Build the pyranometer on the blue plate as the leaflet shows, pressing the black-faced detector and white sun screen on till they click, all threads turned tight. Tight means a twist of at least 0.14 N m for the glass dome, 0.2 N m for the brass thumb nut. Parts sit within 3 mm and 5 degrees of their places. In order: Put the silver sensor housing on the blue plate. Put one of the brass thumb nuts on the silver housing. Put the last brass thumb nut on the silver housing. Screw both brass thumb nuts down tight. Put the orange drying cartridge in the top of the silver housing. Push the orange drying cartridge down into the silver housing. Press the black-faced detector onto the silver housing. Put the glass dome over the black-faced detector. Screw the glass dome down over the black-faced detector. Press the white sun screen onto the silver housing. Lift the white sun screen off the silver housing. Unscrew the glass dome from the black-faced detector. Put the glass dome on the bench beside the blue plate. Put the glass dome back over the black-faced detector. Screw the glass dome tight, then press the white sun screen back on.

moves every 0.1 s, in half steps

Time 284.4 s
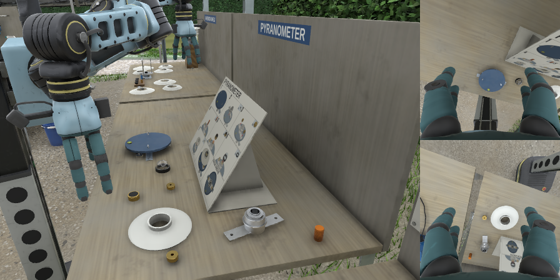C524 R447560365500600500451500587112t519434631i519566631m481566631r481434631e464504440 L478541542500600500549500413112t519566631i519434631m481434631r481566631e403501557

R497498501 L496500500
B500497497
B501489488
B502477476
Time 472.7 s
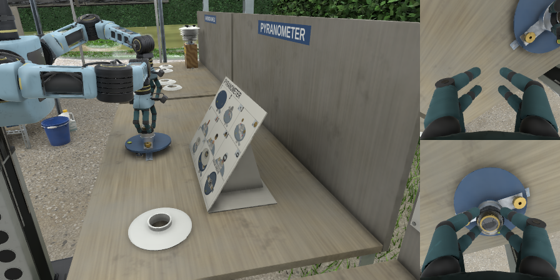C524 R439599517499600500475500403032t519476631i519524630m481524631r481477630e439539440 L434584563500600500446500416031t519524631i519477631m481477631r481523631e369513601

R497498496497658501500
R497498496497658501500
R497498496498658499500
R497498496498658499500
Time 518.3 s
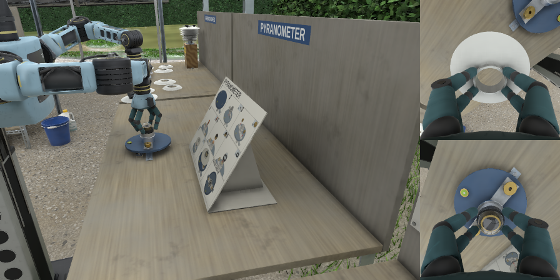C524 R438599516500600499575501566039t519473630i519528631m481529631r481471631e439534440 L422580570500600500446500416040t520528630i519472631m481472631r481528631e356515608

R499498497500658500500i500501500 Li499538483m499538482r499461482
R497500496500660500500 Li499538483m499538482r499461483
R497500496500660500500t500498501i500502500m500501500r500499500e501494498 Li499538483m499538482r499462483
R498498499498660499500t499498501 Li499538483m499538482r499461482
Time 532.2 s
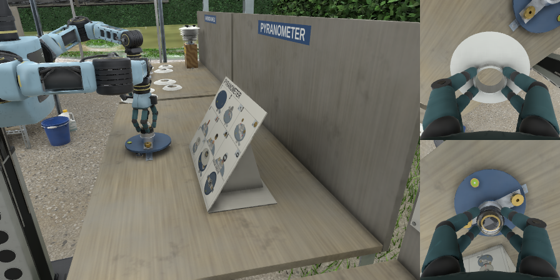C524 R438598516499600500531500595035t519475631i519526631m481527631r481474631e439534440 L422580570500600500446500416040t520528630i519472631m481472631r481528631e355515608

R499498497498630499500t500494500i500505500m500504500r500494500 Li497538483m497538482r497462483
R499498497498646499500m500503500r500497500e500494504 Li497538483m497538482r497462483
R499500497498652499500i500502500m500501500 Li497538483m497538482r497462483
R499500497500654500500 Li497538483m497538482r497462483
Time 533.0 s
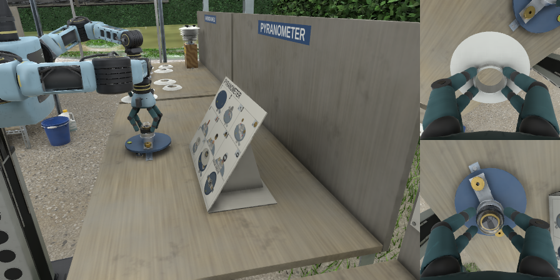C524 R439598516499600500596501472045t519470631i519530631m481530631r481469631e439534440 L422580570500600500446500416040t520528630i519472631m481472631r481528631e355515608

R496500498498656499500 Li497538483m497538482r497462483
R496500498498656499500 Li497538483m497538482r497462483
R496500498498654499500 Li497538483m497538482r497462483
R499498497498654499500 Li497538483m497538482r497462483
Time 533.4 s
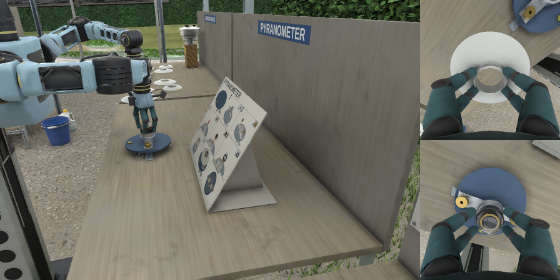C524 R438599516499600500544500410045t519470631i519530631m481530631r481469631e439534440 L422580570500600500446500416040t520528630i519472631m481472631r481528631e355515608

R499498497498654499500 Li497538483m497538482r497462483
R499498497498656499500 Li497538483m497538482r497462483
R499498497498656499500 Li497538483m497538482r497462483
R499498497498656499500e500494504 Li497538483m497538482r497462483
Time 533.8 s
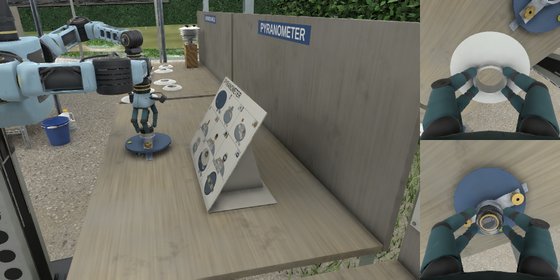C524 R438598516499600500464499407045t519470631i519530631m481530631r481469631e439534440 L422580570500600500446500416040t520528630i519472631m481472631r481528631e355515608

R499500497498654499500 Li497538483m497538482r497462483
R499500497498654499500 Li497538483m497538482r497462483
R497500496498654499500 Li497538483m497538482r497462483
R497498496498654499500 Li497538483m497538482r497462483
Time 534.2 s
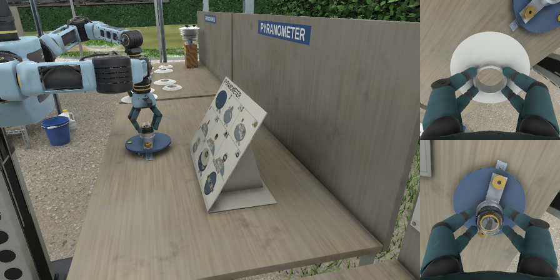C524 R438598516499600500407499463045t519470631i519530631m481530631r481469631e439534440 L422580570500600500446500416040t520528630i519472631m481472631r481528631e355515608

R497498496498656499500 Li497538483m497538482r497462483
R499498497498656499500 Li497538483m497538482r497462483
R499500497498656499500 Li497538483m497538482r497462483
R499500497498648499500 Li497538483m497538482r497462483
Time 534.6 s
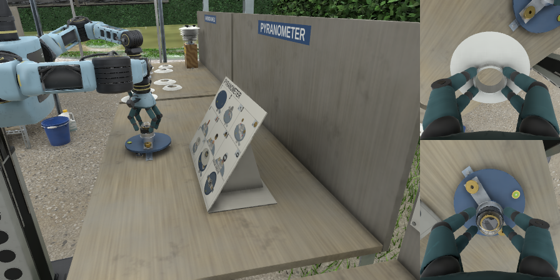C524 R438598516499600500410500544045t519470631i519530631m481530631r481469631e439534440 L422580570500600500446500416040t520528630i519472631m481472631r481528631e356515608

R499500497500608500500 Li497538483m497538482r497462483
R499498497500564500500 Li497538483m497538482r497462483
Li497538483m497538482r497462483
Li497538483m497538482r497462483
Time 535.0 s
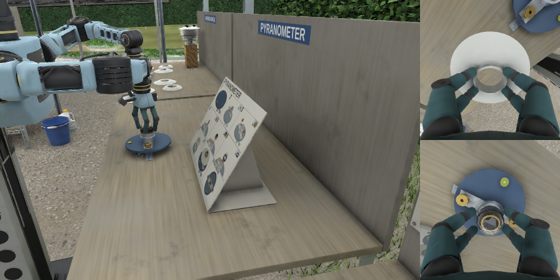C524 R438598516499600500440500580045t519470631i519530631m481530631r481469631e439534440 L422580570500600500446500416040t520528630i519472631m481472631r481528631e356515608

Li497538483m497538482r497462483
Li497538483m497538482r497462483
Rt499504500i500495500m500495500r500504500 Li497538483m497538482r497462483
R496500498500496500500 Li497538483m497538482r497462483
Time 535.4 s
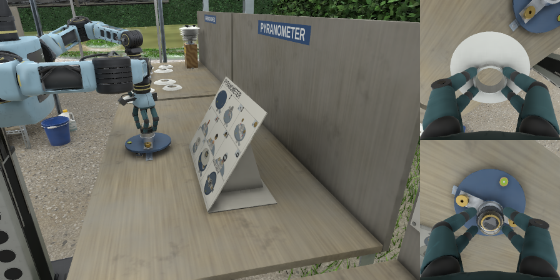C524 R439598516499600500441500581041t519472631i519528631m481528631r481471631e439534440 L422580570500600500446500416040t520528630i519472631m481472631r481528631e355515608

R496500498500484500500t500504500i500495500r500504500 Li497538483m497538482r497462483
R499500497502444501500t500504500i500495500m500495500r500504500 Li497538483m497538482r497462483
R499498497502400501500t500504500m500501500r500504500 Li497538483m497538482r497462483
R499498497502366501500t500500501i500498500m500499500r500501500 Li497538483m497538482r497462483
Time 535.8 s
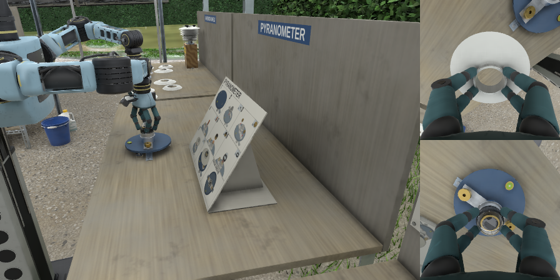C524 R438598516499600500419499558033t519475631i519525631m481526631r481474631e439534440 L422580570500600500446500416040t520528630i519472631m481472631r481528631e355515608

R499498497503348499500t500502499i500493498m500493498r500506498 Li497538483m497538482r497462483
R499498497503342499500t500506498i500488496m500486496r500511497 Li497538483m497538482r497462483
R499498497503340499500t500509497i500485495m500484495r500514496 Li497538483m497538482r497462483
R499498497502340501500t500508498m500486496 Li497538483m497538482r497462483
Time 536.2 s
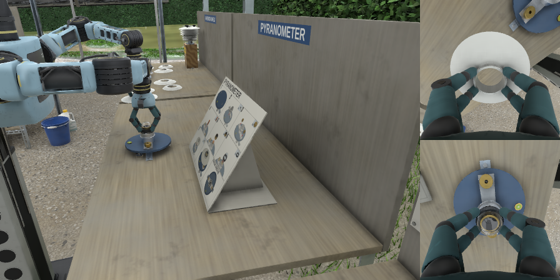C524 R438598516499600500402499479031t519476630i519523630m481524630r481475630e439534440 L422580570500600500446500416040t520528630i519472631m481472631r481528631e355515608

R498498499502338501500i500487496e500494504 Li497538483m497538482r497462483
R498498499502338501500 Li497538483m497538482r497462483
R496498498502338501500 Li497538483m497538482r497462483
R496498498502338501500 Li497538483m497538482r497462483
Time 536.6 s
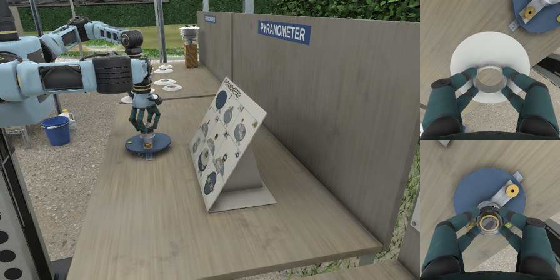C524 R439598516499600500452499412030t519476630i519523630m481524630r481475630e439534440 L422580570500600500446500416040t520528630i519472631m481472631r481528631e355515608

R496498498502338501500 Li497538483m497538482r497462483
R496498498502338501500 Li497538483m497538482r497462483
R496498498504338502500 Li497538483m497538482r497462483
R496498498504338502500 Li497538483m497538482r497462483
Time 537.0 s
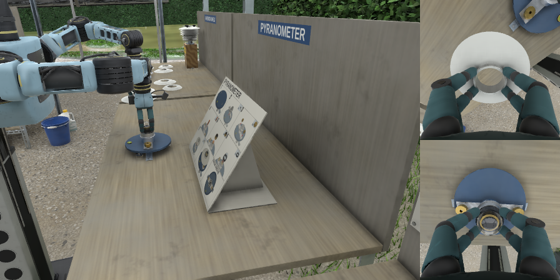C524 R439598516499600499535500406030t519476630i519523630m481524630r481475630e439534441 L422580570500600500446500416040t520528630i519472631m481472631r481528631e355515608

R497498496504338502500 Li497538483m497538482r497462483
R497498496502340501500 Li497538483m497538482r497462483
R495498496503340499500 Li497538483m497538482r497462483
R495498496502338501500 Li497538483m497538482r497462483
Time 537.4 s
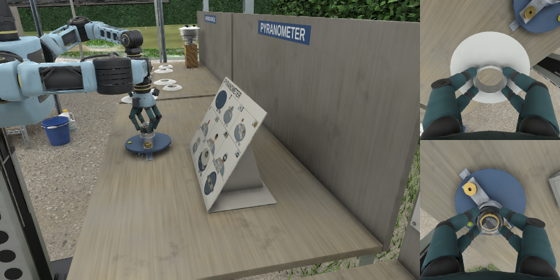C524 R439598516500600500594500466030t519476630i519523630m481524630r481475630e439534440 L422580570500600500446500416040t520528630i519472631m481472631r481528631e355515608

R495498496502338501500 Li497538483m497538482r497462483
R495498496502338501500 Li497538483m497538482r497462483
R495498496502338501500 Li497538483m497538482r497462483
R497498496502338501500 Li497538483m497538482r497462483
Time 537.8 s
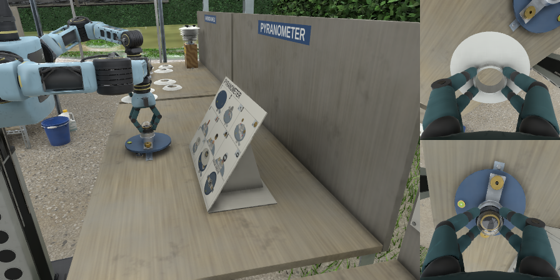C524 R438598517500600500587500549030t519476630i519523630m481524630r481475630e439534440 L422580570500600500446500416040t520528630i519472631m481472631r481528631e355515608

R498498495502346501500 Li497538483m497538482r497462483
R498498495502386501500e501492503 Li497538483m497538482r497462483
Li497538483m497538482r497462483
R498498495500472500500 Li496538483m497538482r497462483
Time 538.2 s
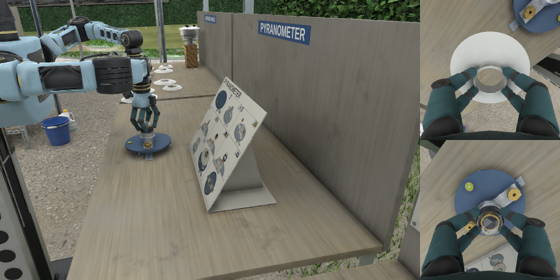C524 R438598516499600500545500589030t519476630i519523630m481524630r481475630e439534440 L422580570500600500446500416040t520528630i519472631m481472631r481528631e355515608

Li496538483m497538482r496462483
Li496538483m497538482r496462483
Li496538483m497538482r496462483
Rt499510497i500483495m500483495r500517495 Li496538483m497538482r496462483
R498496495t500518494i500471488m500471488r500529488 Li496538483m497538482r496462483
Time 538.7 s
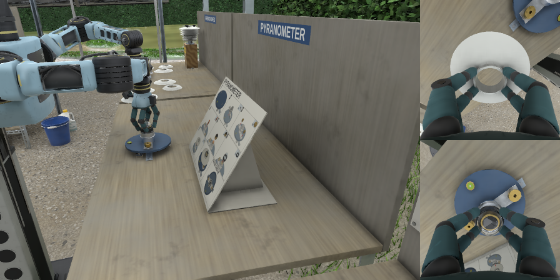C524 R438598516499600500543500590030t519477630i519523630m481524630r481476630e439533440 L422580570500600500446500416040t520528630i519472631m481472631r481528631e355515608

R498494495t500523490i500464482m500463482r500536482 Li496538483m496538482r496462483
R497490496i500464481m500463481r500536482 Li496538483m496538482r496462483
R499488497 Li496538483m496538482r496462483
Li496538483m496538482r496462483
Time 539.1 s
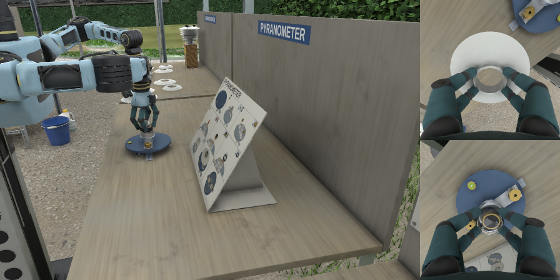C524 R438597516499600500543500590027t520479629i519522630m481523630r481476630e439533440 L422580570500600500446500416040t520528630i519472631m481472631r481528631e355515608

Rt498519493i501468484m501466484r501533484 Li496538483m496538482r496462483
Rt498514496i501475490m501473489r501526490 Li496538483m496538482r496462483
Ri501475490m501473489r501526490 Li496538483m496538482r496462483
Rm501473489r501526489 Li496538483m496538482r496462483
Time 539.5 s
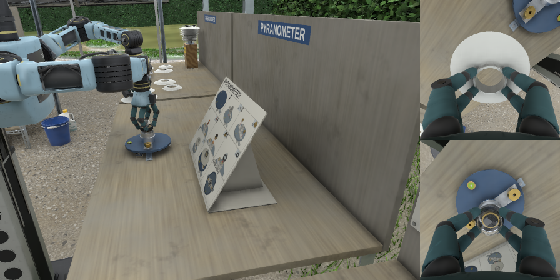C524 R438597516499600500543500590029t519477630i519522630m481523630r481476630e439533440 L422580570500600500446500416040t520528630i519472631m481472631r481528631e355515608

Ri501475490r501526490 Li496538483m496538482r496462483
R499494497 Li496538483m496538482r496462483
R499480497t499516494i501474489m501473489r501527489 Li496538483m496538482r496462483
R500460496m501472488r501528488 Li496538483m496538482r496462483
R501444489t499517494i501473488m501471488r501528488 Li496538483m496538482r496462483
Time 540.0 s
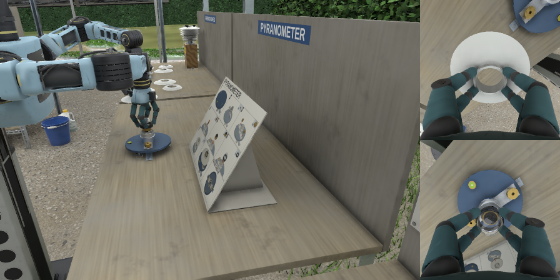C524 R438593516499600500543500590029t519477630i519522630m481523630r481476630e439532440 L422580570500600500446500416040t520528630i519472631m481472631r481528631e355515608

R505438476i501472488r501529488 Li496538483m496538482r496462483
R514448453t500518493i501471487m501470487r501530487 Li496538483m496538482r496462483
R523464429i501470486m501469486r501530486 Li496538483m496538482r496462483
R534486399t499521492i501467484m501466484r501534484 Li496538483m496538482r496462483
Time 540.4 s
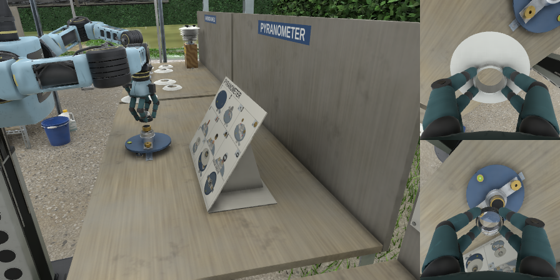C524 R441586509500600500543500590028t520478630i519522630m481523630r481476630e439528434 L422580570500600500446500416040t520528630i519472631m481472631r481528631e355515608

R541502380t499522491i501465481m501463481r501536481 Li496538483m496538482r496462483
R542510372i501465481m501463481r501536481 Li496538483m496538482r496462483
R541518375498500499500i501465482m501463481r501536481 Li496538483m496538482r496462483
R535530392i501465482m501464481r501536481 Li496538483m496538482r496462483
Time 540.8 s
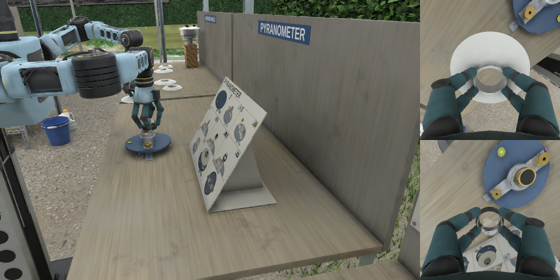C524 R448587490500600501543500590027t520478629i519521630m481523630r481476630e438529416 L422580570500600500446500416040t520528630i519472631m481472631r481528631e355516608

R528550411498500499500 Li496538483m496538482r496462483
R519580434 L498498499i496538483m496538482r496462483
R513606451t498519493i501468485m501467484r501533484 Li496538483m496538482r496462483
R508620466t498514495i501475490m501474489r501526489 Li496538483m496538482r496462483
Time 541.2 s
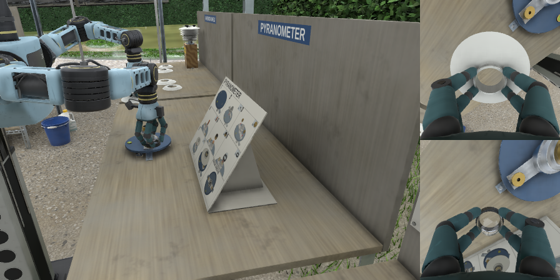C524 R451600480500600500543500590028t519478629i519522630m481523630r481476630e435534406 L422579570500600500446500416040t520528630i519472631m481472631r481528631e355515608

R503620479t499517494i501472487m501470486r501530486 Li496538483m496538482r496462483
R499602488501500498500t499520493i501468485m501467484r501533484 Li496538483m496538482r496462483
R498578495t499522491i501465482m501463481r501537481 Li496538483m496538482r496462483
R497548496i501465482m501464481r501537481e501514507 Li496538483m496538482r496462483
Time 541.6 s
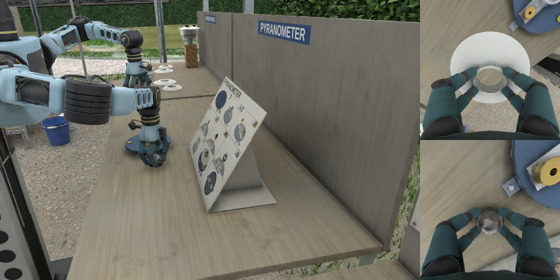C524 R451615478500600500543500590028t519478629i519521630m481523630r481476630e435541406 L422579570500600500446500416040t520528630i519472631m481472631r481528631e355515608

Ri501465482m501464481r501536481 Li496538483m496538482r496462483
Ri501465482m501464481r501536481 Li496538483m496538482r496462483
R498502499i501465482m501464481r501536481 Li496538483m496538482r496462483
Ri501465482m501464481r501536481 Li496538483m496538482r496462483
Ri501465482m501464481r501536481 Li496538483m496538482r496462483
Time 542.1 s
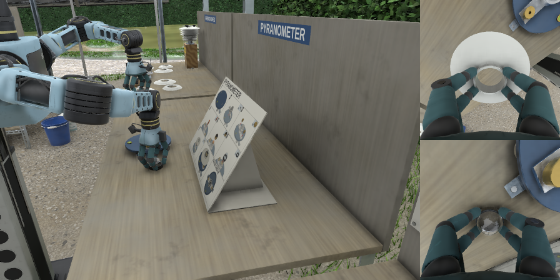C524 R451617478501600500543499590027t519478629i519521630m481523630r481476630e435541406 L422579570500600500446500416040t520528630i519472631m481472631r481528631e356515608

Rt499517494i501473488m501471487r501529487 Li496538483m496538482r496462483
Rt500506498i500490497m500490497r500510497 Li496538483m496538482r496462483
Rt500499500i500501500m500501500r500499500 Li496538483m496538482r496462483
Rt500497500i500503500m500503500r500497500 Li496538483m496538482r496462483
Rt500496500i500504500m500505500r500496500 Li496538483m496538482r496462483
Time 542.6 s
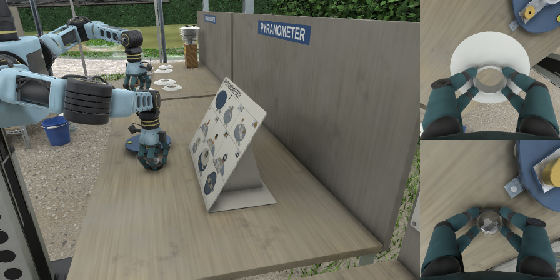C524 R451617478501600500543499590034t520475630i519525630m481526630r481473630e435541406 L422580570500600500446500416040t520528630i519472631m481472631r481528631e356515608

Rt499494501i500507500m500506500r500495500 Li496538483m496538482r496462483
Rt499494501i500507500r500495500 Li496538483m496538482r496462483
Rt499497501i500504501r500497501 Li496538483m496538482r496462483
R498496499m500501501 Li496538483m496538482r496462483
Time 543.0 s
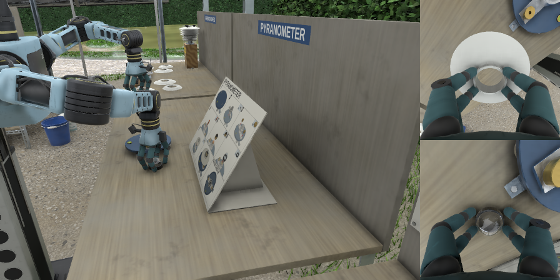C524 R451617478500600500543500590045t519469631i519531631m481531630r481469631e435541406 L422579570500600500446500416040t520528630i519472631m481472631r481528631e356515608

R498480499 Li496538483m496538482r496462483
R498462499 Li496538483m496538482r496462483
R500440500500502500500 Li496538483m496538482r496462483
R497424501500506500500 Li496538483m496538482r496462483
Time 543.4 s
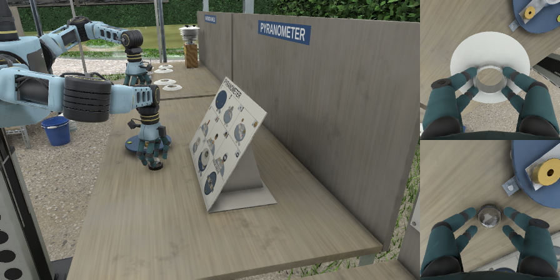C524 R451612478500600500544499590046t518469631i519531631m481531631r481468631e435539406 L422579570500600500446500416040t520528630i519472631m481472631r481528631e356515608

R495410511500518500500 Li496538483m496538482r496462483
R491402522499530502500 Li496538483m496538482r496462483
R483404545499542502500 Li496538483m496538482r496462483
R475412566499552502500 Li496538483m496538482r496462483
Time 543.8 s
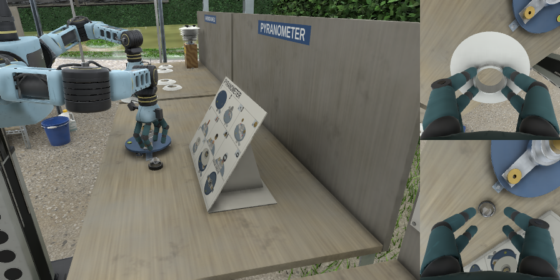C524 R450597482500600500557500582045t518469631i519531631m481531631r481468631e435534407 L422579570500600500446500416040t520528630i519472631m481472631r481528631e356515608

R468422584497560501500 Li496538483m496538482r496462483
R465430594498564499500 Li496538483m496538482r496462483
R463434598500564500500 Li496538483m496538482r496462483
R463438598500562500500e510466594 Li496538483m496538482r496462483
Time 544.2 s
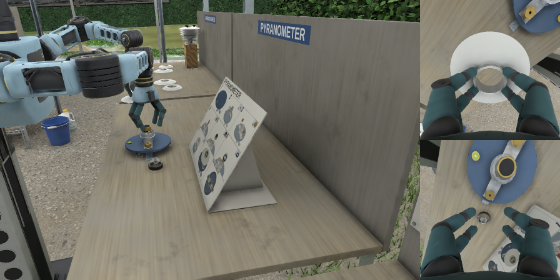C524 R445586497500600499581500558045t518469631i519531631m481531631r481468631e439530419 L422580570500600500446500416040t520528630i519472631m481472631r481528631e356515607

R465450590500554500500 Li496538483m496538482r496462483
R468466580500544500500 Li496538483m496538482r496462483
R475492561502532501500 Li496538483m496538482r496462483
R482514542502522501500 Li496538483m496538482r496462483
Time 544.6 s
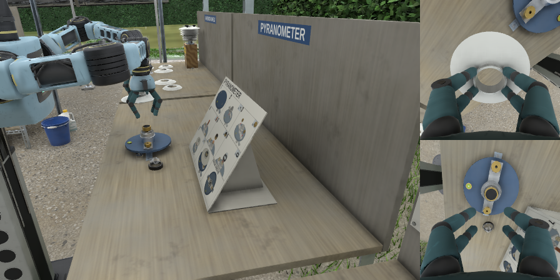C524 R441581510499600499593501538045t518469631i519531631m481531631r481468631e439526432 L422580570500600500446500416040t520528630i519472631m481472631r481528631e356515608

R489532523502514501500 Li496538483m496538482r496462483
R493538510 Li496538483m496538482r496462483
R497530501 Li496538483m496538482r496462483
R498518499 Li496538483m496538482r496462483
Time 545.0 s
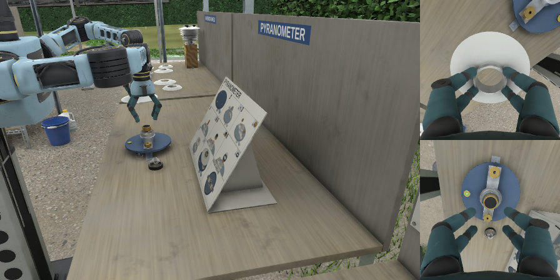C524 R440587512499600499594501533045t518469631i519531631m481531631r481469631e439528436 L422580570500600500446500416040t520528630i519472631m481472631r481528631e356515607

Li496538483m496538482r496462483
Li496538483m496538482r496462483
Li496538483m496538482r496462483
Li496538483m496538482r496462483
R497502496i500499500m500499500r500501500 Li496538483m496538482r496462483
R499520497t500504500i500493499m500493499r500507499 Li496538483m496538482r496462483
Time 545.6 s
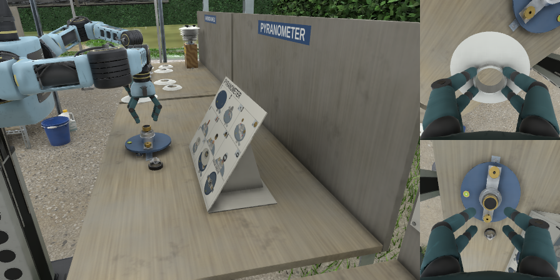C524 R440587512499600500594501534045t518469631i519531631m481531631r481469631e439529435 L422580570500600500446500416040t520528630i519472631m481472631r481528631e355515608

R498542499t500500501i500499500m500499500r500501500 Li496538483m496538482r496462483
R498556499t500500501r500501500 Li496538483m496538482r496462483
R498558499t500499500r500499500 Li496538483m496538482r496462483
R499542497r500499500 Li496538483m496538482r496462483
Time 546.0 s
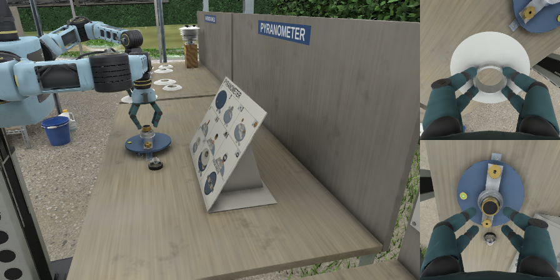C524 R440594512499600499594501534043t518470632i519529631m481529631r481471631e439532436 L422580570500600500446500416040t520528630i519472631m481472631r481528631e355515608

Li496538483m496538482r496462483
Li496538483m496538482r496462483
Li496538483m496538482r496462483
Li496538483m496538482r496462483
Li496538483m496538482r496462483
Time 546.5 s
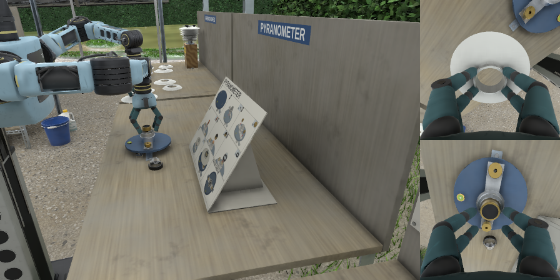C524 R440598512499600500594501534043t518470631i519529631m481529631r481471631e439533436 L422579570500600500446500416040t520528630i519472631m481472631r481528631e355515608

Rt500506500i500494500m500494500r500506500 Li496538483m496538482r496462483
Rt500512500i500488500m500488500r500512500 Li496538483m496538482r496462483
Rt500512500i500488500m500488500r500512500 Li496538483m496538482r496462483
Rt500507498i500489497m500489497r500511497 Li496538483m496538482r496462483
